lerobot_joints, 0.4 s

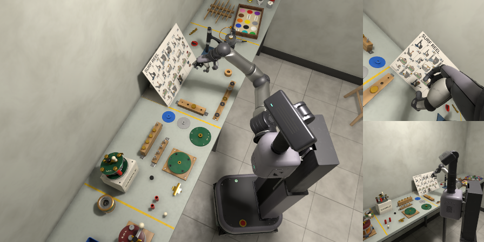R joints 124 108 96 100 -101 -92 19, 338 -523 264, 6 11 -99, 87 -49 0, 18, tips 14 18 91, 14 60 92, 6 37 62, -8 34 55. Torso joints 696. Base. Camera 503 503 1515, -3 -50 -87, -100 6 0
{"j1.pos": 124.1, "j2.pos": 108.3, "j3.pos": 95.5, "j4.pos": 99.8, "j5.pos": -100.7, "j6.pos": -92.0, "j7.pos": 18.5, "grip.pos": 22, "thumb_x.pos": 13.6, "thumb_y.pos": 18.3, "thumb_z.pos": 91.0, "index_x.pos": 14.2, "index_y.pos": 59.9, "index_z.pos": 91.8, "middle_x.pos": 5.5, "middle_y.pos": 37.0, "middle_z.pos": 62.3, "ring_x.pos": -8.0, "ring_y.pos": 34.2, "ring_z.pos": 55.2, "t1.pos": 695.8, "forward.pos": 0.0, "left.pos": 0.0, "turn_left.pos": 0.0}

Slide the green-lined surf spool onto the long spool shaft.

{"j1.pos": 124.1, "j2.pos": 108.4, "j3.pos": 95.5, "j4.pos": 99.7, "j5.pos": -100.7, "j6.pos": -92.0, "j7.pos": 18.3, "grip.pos": 22, "thumb_x.pos": 13.3, "thumb_y.pos": 18.2, "thumb_z.pos": 91.0, "index_x.pos": 14.2, "index_y.pos": 59.8, "index_z.pos": 91.8, "middle_x.pos": 5.5, "middle_y.pos": 37.0, "middle_z.pos": 62.4, "ring_x.pos": -8.0, "ring_y.pos": 34.3, "ring_z.pos": 54.8, "t1.pos": 695.8, "forward.pos": 72.2, "left.pos": 100.2, "turn_left.pos": -0.1}
